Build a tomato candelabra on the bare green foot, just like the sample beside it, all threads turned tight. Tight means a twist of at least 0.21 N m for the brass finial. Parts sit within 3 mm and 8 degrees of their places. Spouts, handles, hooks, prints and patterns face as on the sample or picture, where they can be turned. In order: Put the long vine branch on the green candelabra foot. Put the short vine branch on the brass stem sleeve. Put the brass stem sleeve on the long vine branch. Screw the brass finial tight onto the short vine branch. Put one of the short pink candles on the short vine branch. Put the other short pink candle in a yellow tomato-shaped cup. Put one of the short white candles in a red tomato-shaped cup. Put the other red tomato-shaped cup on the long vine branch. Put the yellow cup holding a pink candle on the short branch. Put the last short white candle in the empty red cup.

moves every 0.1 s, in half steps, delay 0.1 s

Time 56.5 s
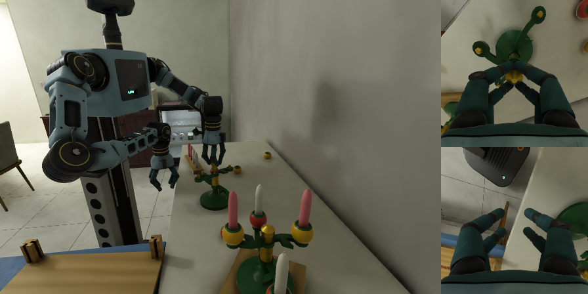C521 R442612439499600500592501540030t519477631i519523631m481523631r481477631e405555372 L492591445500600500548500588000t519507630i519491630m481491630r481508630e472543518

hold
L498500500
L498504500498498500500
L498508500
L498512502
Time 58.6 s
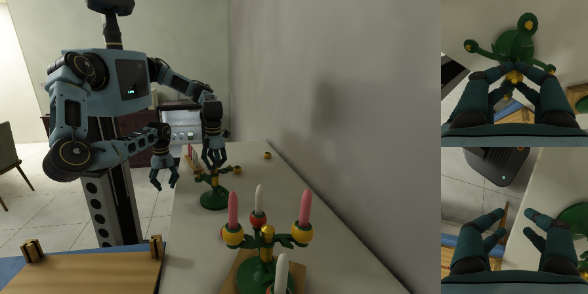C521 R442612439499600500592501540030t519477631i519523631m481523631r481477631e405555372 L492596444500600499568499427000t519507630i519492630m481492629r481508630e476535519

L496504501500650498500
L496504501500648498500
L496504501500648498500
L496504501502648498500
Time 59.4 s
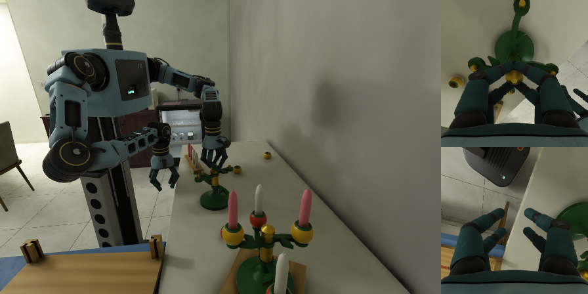C521 R442612439499600500592501540030t519477631i519523631m481523631r481477631e405555372 L492596444500600499416500446000t519506630i519491630m481492629r481508630e479528519

L496504501500650498500
L496504501500650500500
L498504500500648500500
L498504500500644500500
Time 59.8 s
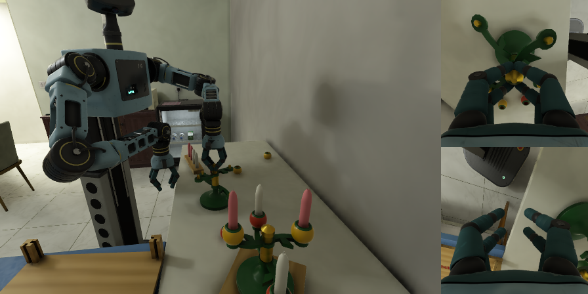C521 R442612439499600500592501540030t519477631i519523631m481523631r481477631e405555372 L492596444500600499405501531000t519506630i519491630m481492629r481508630e480525519

L498504500500628500500
L496504501500604500500
L496504501500566500500
L496504501500534500500
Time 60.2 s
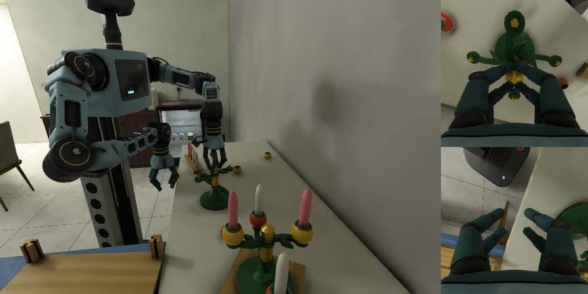C521 R442612439499600500592501540030t519477631i519523631m481523631r481477631e405555372 L492596444500600499448501586000t519506630i519492630m481492629r481508630e481523519

hold
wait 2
L498502500t499493497i500512495m500511495
Lt499498499i500507497m500506498r500493497
L498500500t499506501i500497500m500497501r500503500
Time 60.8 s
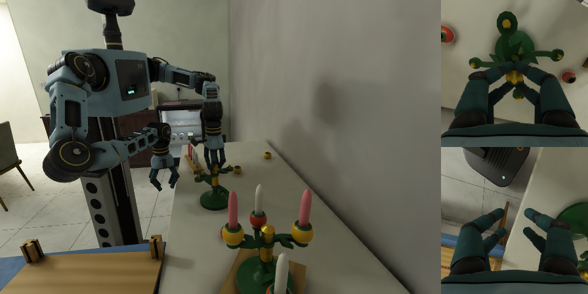C521 R442612439499600500592501540030t519477631i519523631m481523631r481477631e405555372 L492596444500600499456501590000t519506630i519492630m481492629r481508630e481523518

L498498500500496500500t499511501i500491501m500490501r500510501
L498498500500472500500t499511501i500489501m500489501r500511501
L496498503500442500500t500510501i500489501m500489501r500511501
L496498503500406500500t500504501i500495501m500495501r500506501
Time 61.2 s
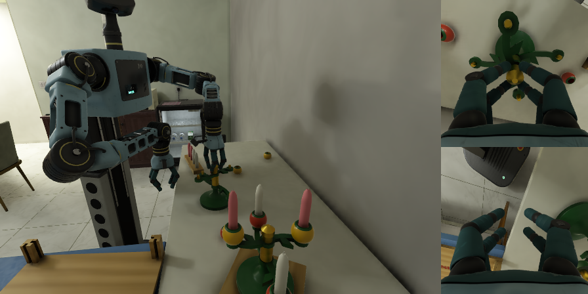C521 R442612439499600500592501540030t519477631i519523631m481523631r481477631e405555372 L492596444500600499453500588015t519516631i519485631m481485630r481515631e481523518

L496498503500380500500t500501500i500499500m500499500r500501500
L498500502500364500500t500499500i500501500m500501500e494518503
L498500502500358500500
L498500502500358500500t500499500r500499500
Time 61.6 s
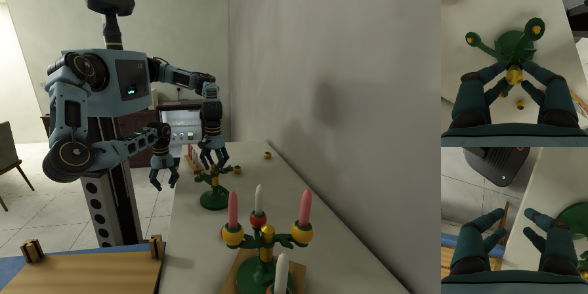C521 R442612439499600500592501540030t519477631i519523631m481523631r481477631e405555372 L492596444500600499410500543024t519520631i519480631m481480631r481520631e480524519

L498500502500358500500
L498498502498358500500
L498498502498358500500
L498500502500358500500
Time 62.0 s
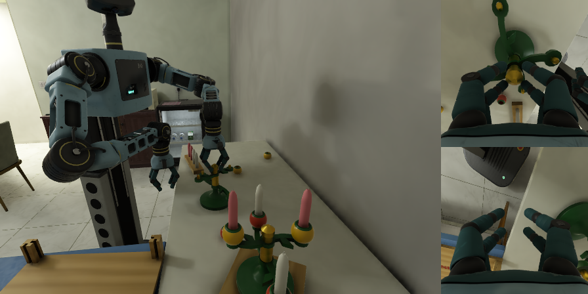C521 R442612439499600500592501540030t519477631i519523631m481523631r481477631e405555372 L492596444500600499408500460022t519519631i519481631m481481631r481519631e479527519

L498498502500358500500
L498500500500358502500
L498500502500358500500
L498500502500356500500e490524500
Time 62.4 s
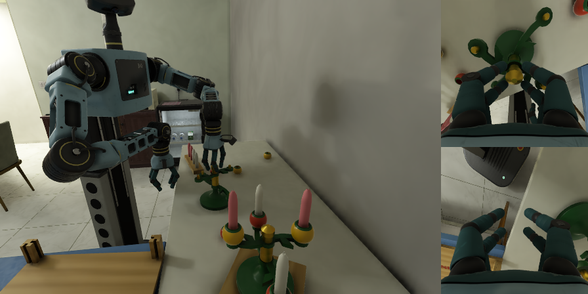C521 R442612439499600500592501540030t519477631i519523631m481523631r481477631e405555372 L492596444500600499469499405022t519519631i519481631m481481631r481519631e479530519

L496498503500356500500
L496498503500358500500
L498500502500358500500
L498500500500358500500
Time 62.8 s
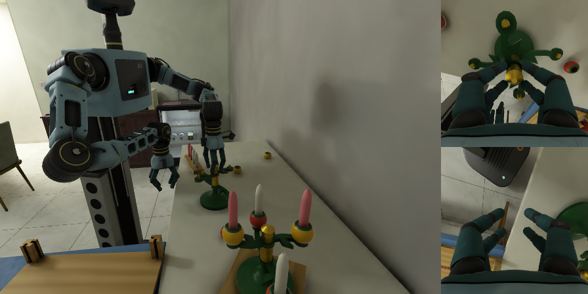C521 R442612439499600500592501540030t519477631i519523631m481523631r481477631e405555372 L492596444500600500551500414022t519519631i519481631m481481631r481519631e477533520

L498500500498358500500
L498498502498358500500
L498498502500358500500
L498500502500358502500
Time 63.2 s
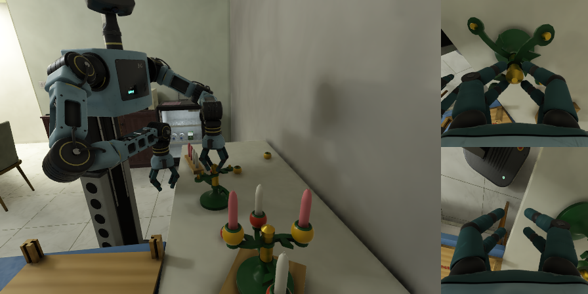C521 R442612439499600500592501540030t519477631i519523631m481523631r481477631e405555372 L492596444500600499598499482022t519519631i519481631m481481631r481519631e475537520

L498500502500358502500e481530493
L498500502498358500500
L498498502500360500500
L498498502500376500500
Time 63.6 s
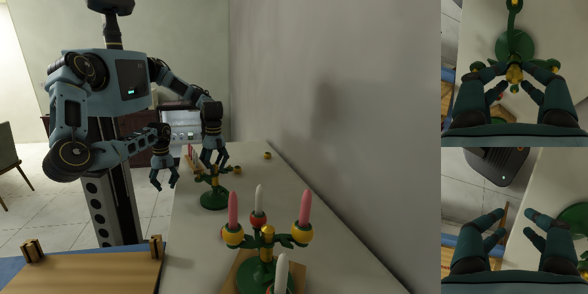C521 R442612439499600500592501540030t519477631i519523631m481523631r481477631e405555372 L492596444500600499579500562022t519519631i519481631m481481631r481519631e472542519

L498500502500400500500
L498500502500438500500
L498500502500470500500
hold
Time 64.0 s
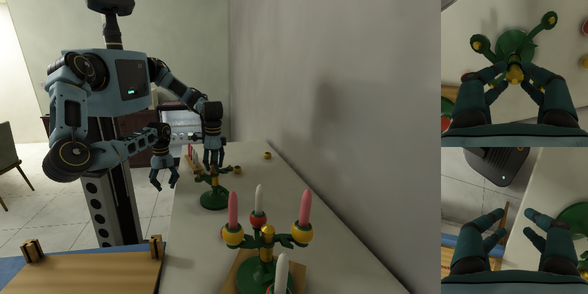C521 R442612439499600500592501540030t519477631i519523631m481523631r481477631e405555372 L492596444500600500527500596022t519519631i519481631m481481631r481519631e470545518

hold
hold
L498498502t500495500i500505500m500504500r500495500
L498496502
L498498502t500495500i500505500m500504500r500495500
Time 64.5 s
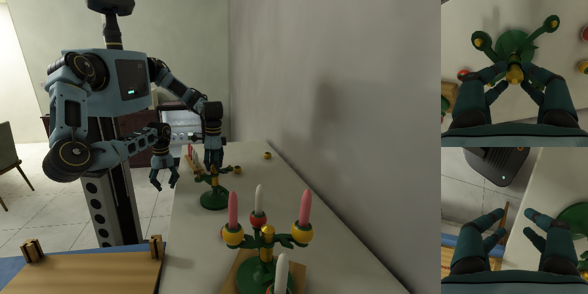C521 R442612439499600500592501540030t519477631i519523631m481523631r481477631e405555372 L492596444500600500523500597020t519518631i519482631m481482631r481518631e470545518

L498502502500504500500t500495500i500505500m500504500r500495500
L498504502500528500500t500495500i500505500m500504500r500495500
L498502502500558500500t500495500i500505500m500504500r500495500
L498500500500594498500t500501500i500505500m500504500r500500499
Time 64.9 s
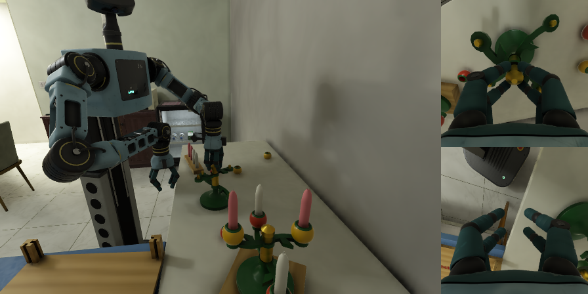C521 R442612439499600500592501540030t519477631i519523631m481523631r481477631e405555372 L492596444500600500527500596008t519511631i519488631m481487631r481512631e470545518

L498502500500620498500t500498499i500503499m500502499r500496499
L498502502500634500500t500494497i500508496m500507497r500490496
L498502502500640500500t500490496i500512494m500511495r500485494
L498500502500642500500t500490496i500513494m500512495r500485494
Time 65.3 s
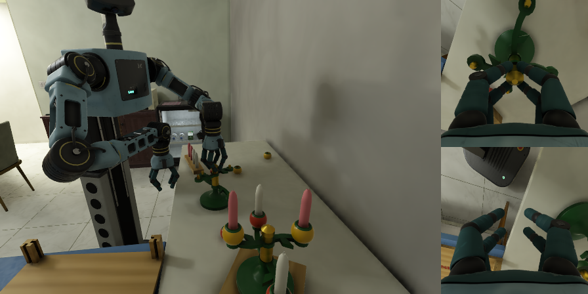C521 R442612439499600500592501540030t519477631i519523631m481523631r481477631e405555372 L492596444501600500579500562003t519510631i519490631m481490630r481511631e473542519

L498500500500642500500i500513494m500512495r500486494
L498500500500642500500
L498500500500642500500
L498500500500642498500t499493497
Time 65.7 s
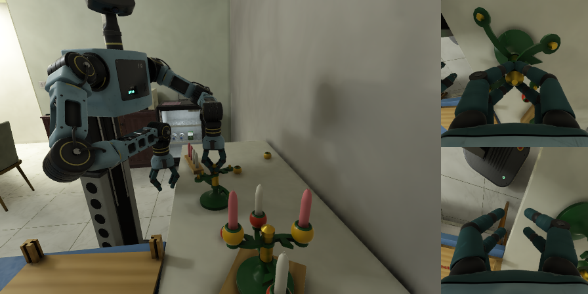C521 R442612439499600500592501540030t519477631i519523631m481523631r481477631e405555372 L492597444500600500598500482000t520507630i519492630m481491630r481509630e475537519

L498500500500642498500
L498498500500642498500
L498498500500642500500e506486499
L498500500500642500500
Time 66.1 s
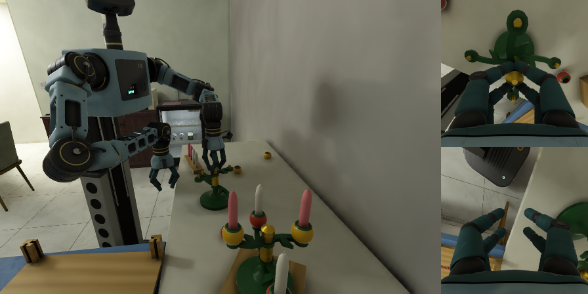C521 R442612439499600500592501540030t519477631i519523631m481523631r481477631e405555372 L492597444500600500552499414000t520506630i519492630m481492630r481508630e477533519

L498500500500642500500
L498500500500642498500
L498498500500642498500
L498498500500642498500
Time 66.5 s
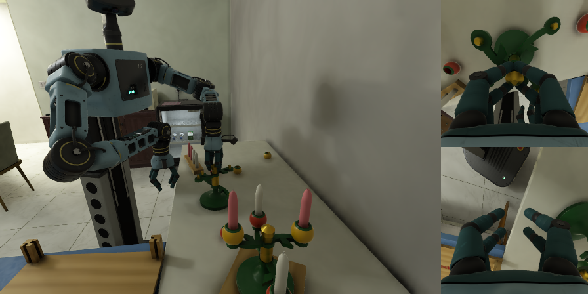C521 R442612439499600500592501540030t519477631i519523631m481523631r481477631e405555372 L492597444500600500470500405000t520506630i519492630m481491630r481508630e478530519

L498500500500642500500
L498500500500642500500
L498500500500642500500
L498500500500642500500
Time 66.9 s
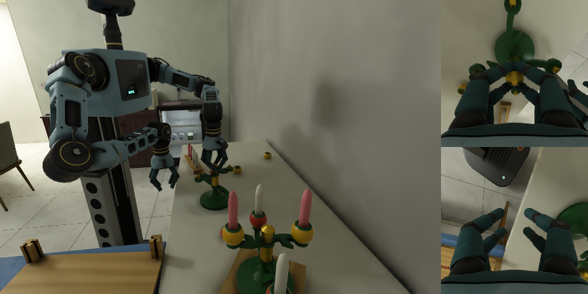C521 R442612439499600500592501540030t519477631i519523631m481523631r481477631e405555372 L492597444500600500409500459000t520506630i519492630m481491630r481508630e479527519

L498500500500642500500
L498498502500642500500
L498500502500638498500
L498500502498622498500
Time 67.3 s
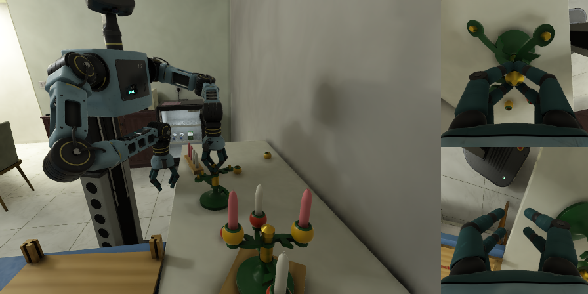C521 R442612439499600500592501540030t519477631i519523631m481523631r481477631e405555372 L492597444500600500409500541000t520506630i519492630m481491630r481508630e480524518

L496498503500600500500
L498500500500562500500
L498500500500530500500
hold
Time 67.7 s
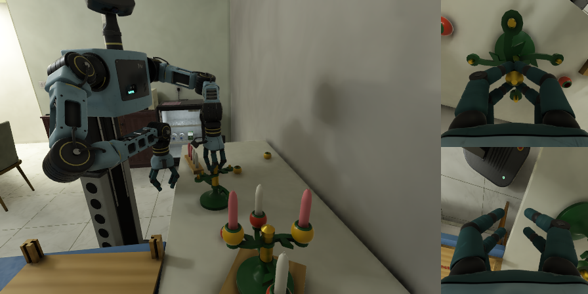C521 R442612439499600500592501540030t519477631i519523631m481523631r481477631e405555372 L492597444500600500451500587000t520506630i519492630m481491630r481508630e481523518

hold
L498498502500500500500t499495498i500510495m500509496r500489495
Lt499496498i500508496m500507497r500492496
Lt499500500i500504498m500503499r500496498
L498494502t499507501i500496500m500495500r500504500
Lt499512501i500490501m500491501r500509501
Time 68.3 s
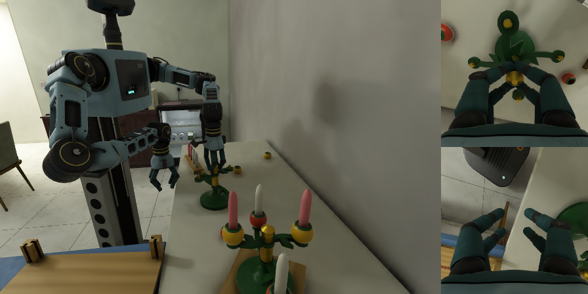C521 R442612439499600500592501540030t519477631i519523631m481523631r481477631e405555372 L492597444500600499455501589000t520507630i519491630m481491630r481509630e481523518

L498492502500496500500t499512501i500490501m500490501r500510501
L498494502500472500500t499509500i500491500m500492501r500509500
L498496500500442500500t500503500i500496500m500496500r500504500
L498498500500406500500t500499500i500499500m500499500r500501500
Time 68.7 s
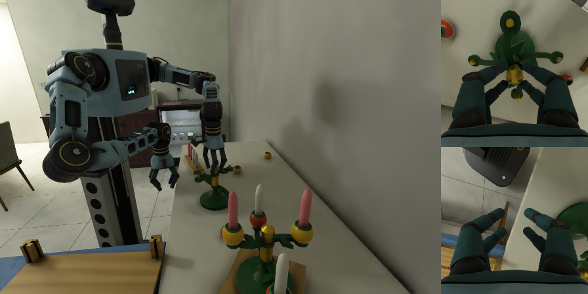C521 R442612439499600500592501540030t519477631i519523631m481523631r481477631e405555372 L492596444500600499447501585023t518520631i519481631m481481631r481519631e481522518

L498498502500380500500t500499500e496516501
L498500502498366500500t500499500r500499500
L496500503498360500500
L498500502498358500500
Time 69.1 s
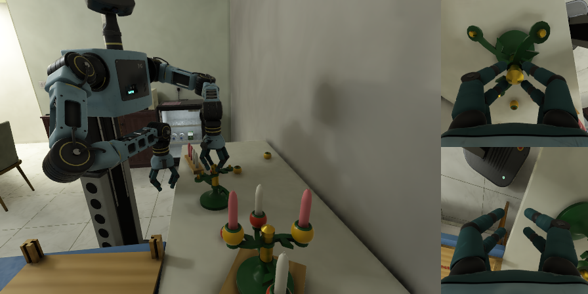C521 R442612439499600500592501540030t519477631i519523631m481523631r481477631e405555372 L492596444500600499405500531022t518519631i519481631m481481631r481519631e480524519

L496498503500358502500
L498498502500358502500
L498498502500358500500
L498500502500358500500
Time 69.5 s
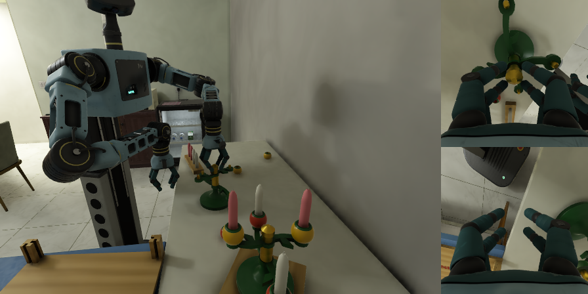C521 R442612439499600500592501540030t519477631i519523631m481523631r481477631e405555372 L492596444500600500414500449022t518519631i519481631m481481631r481519631e480527519

L498500502500358500500
L498498502498358500500
L496500503500358500500
L498500502500360500500e490524502
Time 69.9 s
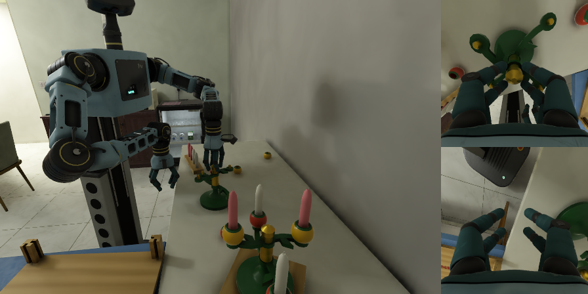C521 R442612439499600500592501540030t519477631i519523631m481523631r481477631e405555372 L492596444500600499481499402022t518519631i519481631m481481631r481519631e479529519

L498500500500360500500
L498498500500358500500
L498498502500358500500
L498498502500358502500
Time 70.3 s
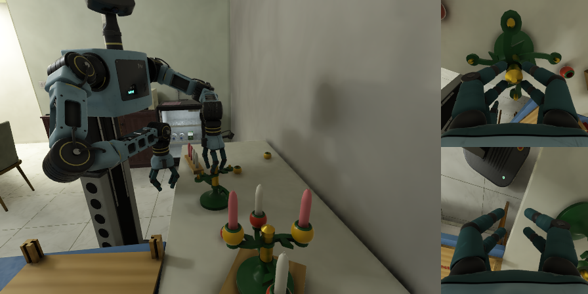C521 R442612439499600500592501540030t519477631i519523631m481523631r481477631e405555372 L492596444500600499560499420022t518519631i519481631m481481631r481519631e477533520

L498500502498358500500
L498500502500358500500
L496500503500358500500
L498498502500358502500
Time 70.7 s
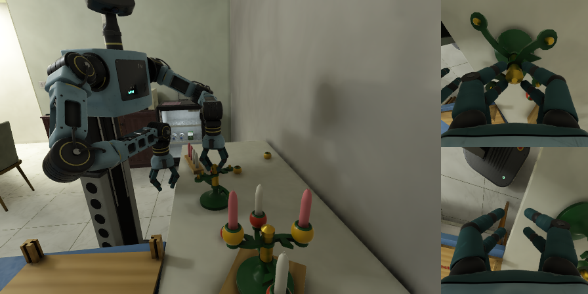C521 R442612439499600500592501540030t519477631i519523631m481523631r481477631e405555372 L492596444500600499600500493022t518519631i519481631m481481631r481519631e476536520

L498498502500358502500e483528495
L498500502500358500500
L498500502500362500500
L498500502500378500500
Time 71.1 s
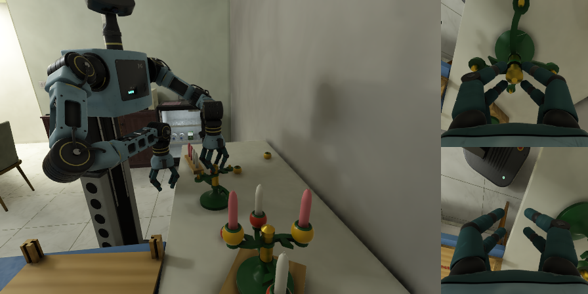C521 R442612439499600500592501540030t519477631i519523631m481523631r481477631e405555372 L492596444500600500572500570022t518519631i519481631m481481631r481519631e473541519

L498498502500402500500
L498498502500438500500
hold
hold
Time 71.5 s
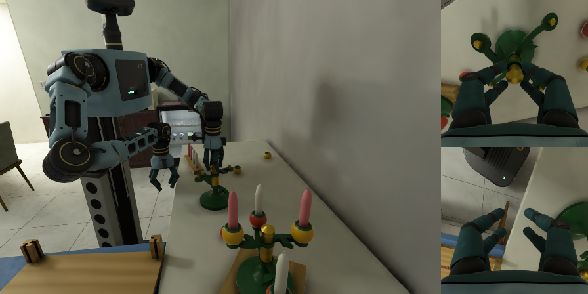C521 R442612439499600500592501540030t519477631i519523631m481523631r481477631e405555372 L492596444500600500525500597022t518519631i519481631m481481631r481519631e471544518

hold
hold
Lt500496500i500505500m500504500r500495500
hold
L498500502t500495500i500505500m500504500r500495500
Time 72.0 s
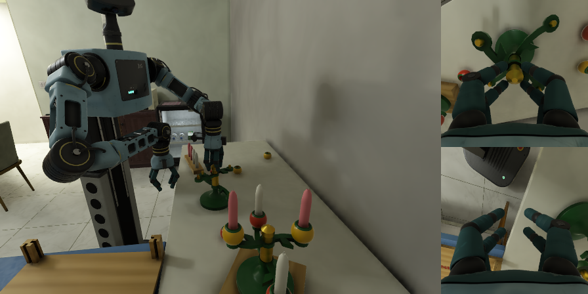C521 R442612439499600500592501540030t519477631i519523631m481523631r481477631e405555372 L492596444500600500524500597018t518517631i519483631m481482631r481517631e471544518

L498502500500504500500t500495500i500505500m500504500r500495500
L498502500500526500500t500496500i500505500m500504500r500495500
L498502500500556500500t500495500i500505500m500504500r500495500
L498502502500594498500t500501500i500505500m500504500r500500499
